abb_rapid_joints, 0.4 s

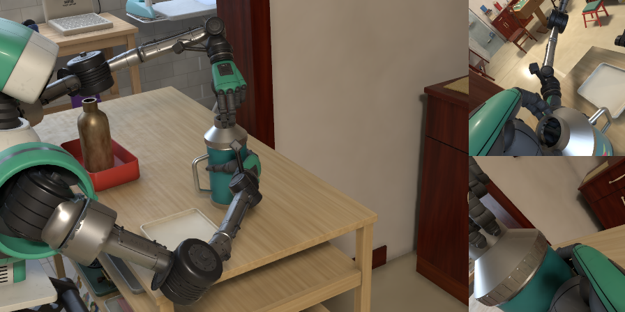R joints 59 22 -60 78 107 -20 25, 600 116 114, -16 97 -21, 99 16 1, 96, tips 16 -10 123, 22 106 124, 5 101 127, -11 101 122, -28 99 105. L joints 106 23 -80 45 123 -97 -78, 600 117 235, 0 -1 -100, 28 96 -1, 48, tips 13 -15 124, 24 -78 126, 6 -78 126, -10 -43 56, -22 -42 51. Torso joints 207. Base. Camera -107 -1211 834, 43 79 -42, 86 -50 -6
T_ROB_R: MoveAbsJ [58.6,21.9,-60.0,77.7,106.9,-20.1,25.2], vmax, fine, tool0;
T_ROB_R: g_MoveTo 96.0;
T_ROB_R: Set_thumb [16.1,-10.3,123.1];
T_ROB_R: Set_index [22.2,105.8,124.1];
T_ROB_R: Set_middle [5.1,101.1,126.7];
T_ROB_R: Set_ring [-11.0,101.1,122.5];
T_ROB_R: Set_little [-27.5,99.3,105.0];
T_ROB_L: MoveAbsJ [106.2,23.1,-80.4,45.2,123.2,-96.6,-77.9], vmax, fine, tool0;
T_ROB_L: g_MoveTo 48.1;
T_ROB_L: Set_thumb [13.2,-15.2,124.5];
T_ROB_L: Set_index [24.0,-78.4,125.6];
T_ROB_L: Set_middle [6.5,-78.1,125.7];
T_ROB_L: Set_ring [-10.1,-43.2,56.1];
T_ROB_L: Set_little [-21.8,-42.0,51.1];
Set_torso [207.3];
Set_base [0.0,0.0,0.0];

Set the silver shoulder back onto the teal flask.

T_ROB_R: MoveAbsJ [58.5,21.8,-60.0,77.2,106.9,-20.2,24.9], vmax, fine, tool0;
T_ROB_R: g_MoveTo 83.8;
T_ROB_R: Set_thumb [12.2,18.8,125.1];
T_ROB_R: Set_index [20.8,79.4,128.9];
T_ROB_R: Set_middle [4.6,88.4,127.1];
T_ROB_R: Set_ring [-10.8,94.1,123.5];
T_ROB_R: Set_little [-27.8,100.0,104.6];
T_ROB_L: MoveAbsJ [106.7,33.4,-83.2,62.4,121.8,-81.9,-57.3], vmax, fine, tool0;
T_ROB_L: g_MoveTo 56.1;
T_ROB_L: Set_thumb [13.4,-9.9,124.4];
T_ROB_L: Set_index [24.1,-84.5,125.5];
T_ROB_L: Set_middle [6.5,-84.1,125.7];
T_ROB_L: Set_ring [-10.1,-42.9,57.0];
T_ROB_L: Set_little [-21.2,-41.2,51.3];
Set_base [0.1,-0.1,0.0];
